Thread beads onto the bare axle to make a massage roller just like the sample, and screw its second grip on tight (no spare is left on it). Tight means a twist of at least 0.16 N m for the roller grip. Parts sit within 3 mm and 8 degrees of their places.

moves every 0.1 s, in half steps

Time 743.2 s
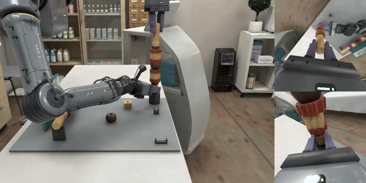C521 R522597517567531568571500430029e438565404 L520533515500600500415500448029e470433568

L500500500500554500500
R500500500500500500500 L500500500500486500500e498498499
hold
hold
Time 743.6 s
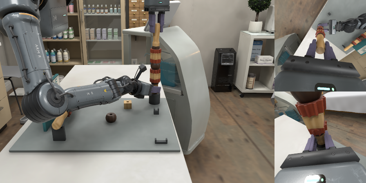C521 R522597517566531568572500430029e438565404 L520533515500600500412500453029e470433568

hold
hold
L500500500500516500500
L500500500500534500500e500500500
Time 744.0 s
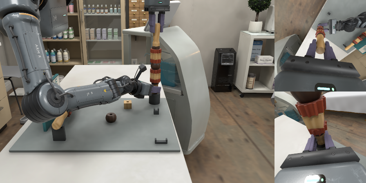C521 R523597517567531567571500429029e438565404 L520533515500600500409500459029e470433568

L500500500500544500500e505504504
L500500500500546500500
L500500500500546500500
L498500499500548500500e502504501
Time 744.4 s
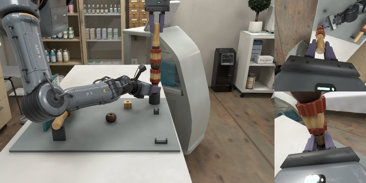C521 R522597517568531567570500429029e438565405 L520533515500600500400500492030e470433568

L498500499500546500500
L500500500500544500500
L500500500500538500500
L500500500500530500500e502500501
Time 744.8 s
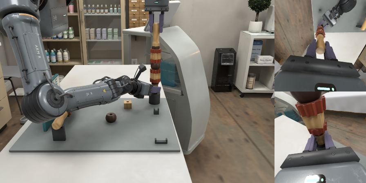C521 R522597517568531567570500429029e438566405 L520533515500600500402500521030e470433568

L500500500500518500500
hold
hold
R500500500500498500529 L500500500500502500525
hold
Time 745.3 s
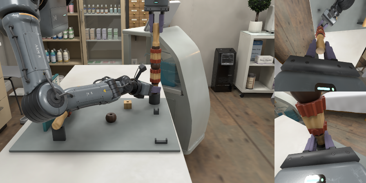C521 R522597517567531567571500429029e438565404 L520533515500600500403500526029e470433568

hold
hold
hold
hold
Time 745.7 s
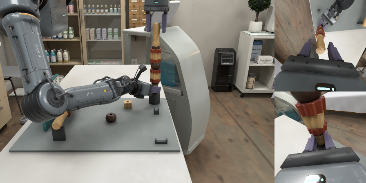C521 R522597517567531568571500430029e438565404 L520533515500600500404500527054e470433568

hold
hold
hold
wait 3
L500498500
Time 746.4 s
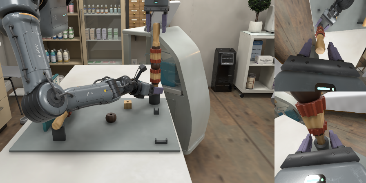C521 R522597517567531568571500430058e438565404 L520533515500600500404500527054e470433568

L500486500
R496500498 L500470500
R488498488 L500446500
R474496475 L500428500
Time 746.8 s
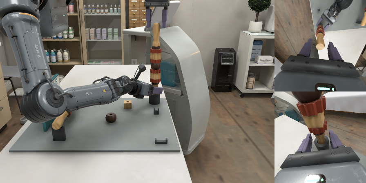C521 R521597516567531568571500430058e437565403 L520526515500600500404500527054e467430568

R455490454 L500428500
R439484439 L498442499
R441480440 L499460497
R454478451 L501476498
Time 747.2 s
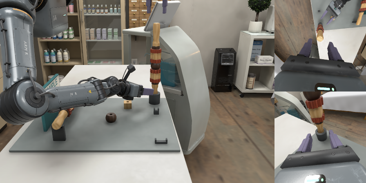C521 R510594504567531568571500430058e429559390 L520513515500600500404500527054e461426567

R470480469 L502490501
R482488481
R492496492 L499500502
hold
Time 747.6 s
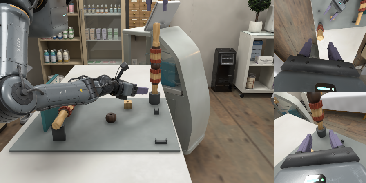C521 R505591499567531568571500430058e425554385 L520511515500600500404500527054e461425567

hold
R500500500
hold
hold
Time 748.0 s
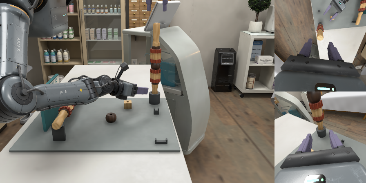C521 R505591499567531568571500430058e425554385 L520511515500600500404500527054e461425567

hold
hold
hold
hold
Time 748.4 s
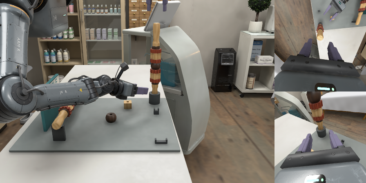C521 R505591499567531568571500430058e425554385 L520511515500600500404500527054e461425567

done
